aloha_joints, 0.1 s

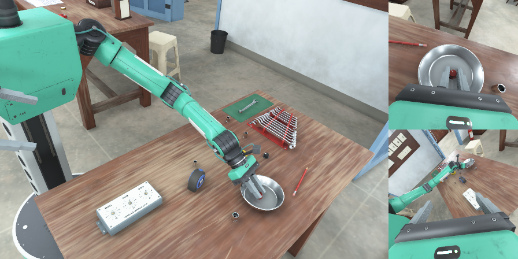R joints 52 46 -14 132 -83 80 26, 460 -153 391, 32 81 -49, 78 -52 -35, 110. L joints 48 32 -42 70 -154 48 30, 855 331 33, 79 1 -61, 1 -100 0, 18. Torso joints 653. Camera 1024 -305 789, -46 62 -63, 76 64 7
[0.835, 0.551, -0.739, 1.223, -2.688, 0.837, 0.527, 0.17, 0.906, 0.809, -0.240, 2.300, -1.448, 1.401, 0.459, 1.00, 0.653]

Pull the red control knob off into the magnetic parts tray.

[0.834, 0.551, -0.740, 1.220, -2.686, 0.837, 0.526, 0.38, 0.907, 0.809, -0.240, 2.300, -1.448, 1.401, 0.459, 1.00, 0.653]
